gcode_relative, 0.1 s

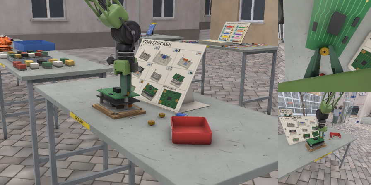R 870 14 932, 0 0 -100, 82 57 0, 25. Base. Camera 264 -1069 1245, 51 83 -24, 85 -52 0

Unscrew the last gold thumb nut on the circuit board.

G91 G1 X0.0 Y0.0 Z0.0 A0.0 B0.0 C8.9 S13.1
